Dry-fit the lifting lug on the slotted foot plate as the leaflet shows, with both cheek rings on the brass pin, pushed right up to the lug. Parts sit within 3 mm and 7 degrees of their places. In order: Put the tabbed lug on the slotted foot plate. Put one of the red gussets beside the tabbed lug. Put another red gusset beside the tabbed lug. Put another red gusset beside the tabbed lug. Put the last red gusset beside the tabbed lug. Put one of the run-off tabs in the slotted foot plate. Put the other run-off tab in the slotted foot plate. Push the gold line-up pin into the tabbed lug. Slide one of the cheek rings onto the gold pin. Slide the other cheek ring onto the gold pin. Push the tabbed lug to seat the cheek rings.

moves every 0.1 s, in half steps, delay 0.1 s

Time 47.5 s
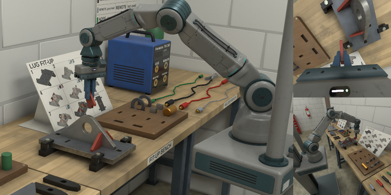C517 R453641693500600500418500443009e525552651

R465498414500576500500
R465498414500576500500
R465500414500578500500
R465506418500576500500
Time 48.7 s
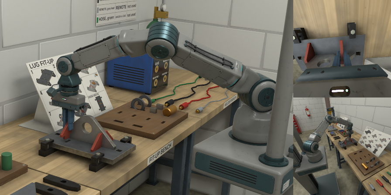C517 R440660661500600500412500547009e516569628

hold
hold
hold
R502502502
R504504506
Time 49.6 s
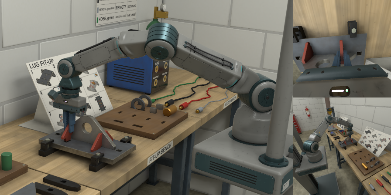C517 R440662662500600501412500547009e515570628

R500508500
R500510500
R500510500
R500508500
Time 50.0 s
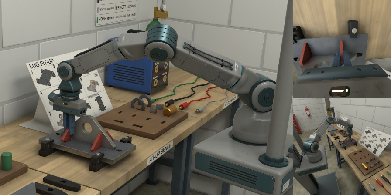C517 R440664662500600501412500547009e515571628

R500504500
hold
hold
R500500500500500500517
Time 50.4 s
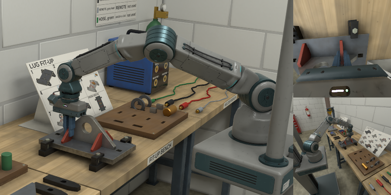C517 R440666662500600501412500547009e514572628

hold
hold
hold
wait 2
R500484500
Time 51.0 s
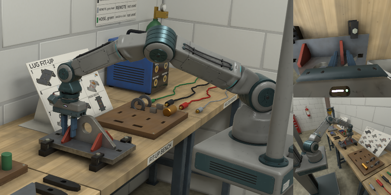C517 R440666662500600501412500547026e514572628

R500466500
R500440500
R502422500
R506426504500496500500
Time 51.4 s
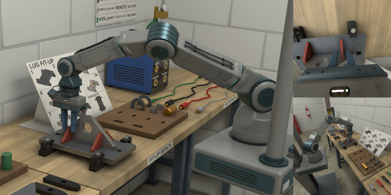C517 R440661662500600501412500547026e516568628

R514440514500490500500
R537462548500476498500
R559478579500464498503e524454530
R571492597500458500500e524454540
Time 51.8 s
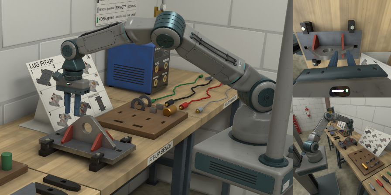C517 R444646666500600501408500538026e521560630

R575498599500458500500e525456548
R575500601500458500500e525462554
R573500601500458500500
R573500599500458498500
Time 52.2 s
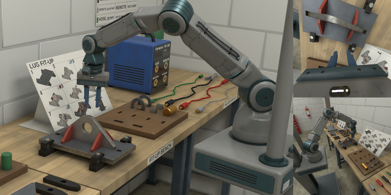C517 R458645685500600501401500512029e526550640

R573498599500458498503
R573498601500458500500
R575500601500458500500
R575500601500458500500
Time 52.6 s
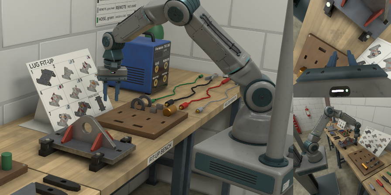C517 R476645709500600500403500476032e532544654

R573498599500458500503e523492562
R573500599500458500500
R573500601500458500500
R573500601502458500500
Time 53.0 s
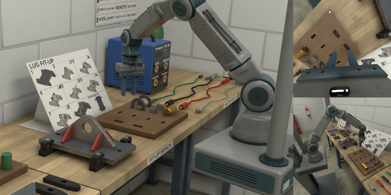C517 R492645731500600500415500447035e538542669

R573500601502458500500
R571502599500458500500
R571510597500458498503
R559538581500466500500
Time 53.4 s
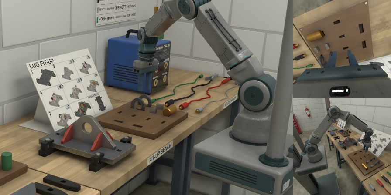C517 R507645750500600500433500425035e544544684

R543568561502474500500
R522580534502486500500e490542540
R508576510e482538524
R500554498500500500500
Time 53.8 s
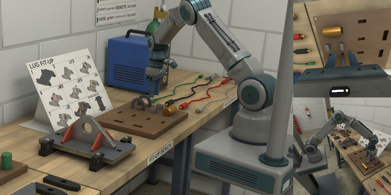C517 R519658767500600500453500412038e546552697

R500534500
hold
R500504500
hold
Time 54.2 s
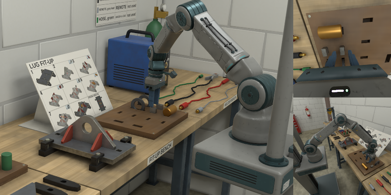C517 R519666767500600500453500412038e544556699

hold
R500512500
R500524498
R500530500
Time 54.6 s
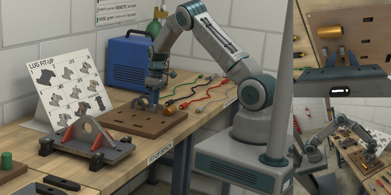C517 R519667767500600500453500412038e544556699

R500528500
R500522500
R500514500
hold
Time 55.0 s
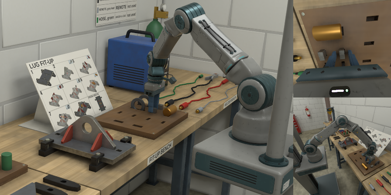C517 R519673767500600500453500412038e543559701

hold
R500500498500500500462
hold
R500500500
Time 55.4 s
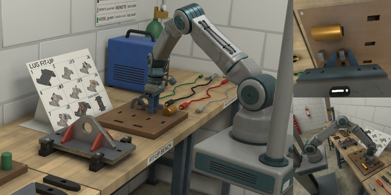C517 R519674767500600500453500412021e543560702

hold
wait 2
R500482500
R500464500
R500456498
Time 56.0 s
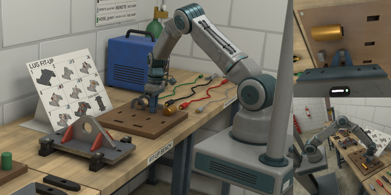C517 R519673767500600500453500412015e543559701

R500454494
R494444474
R487436446
R479454416
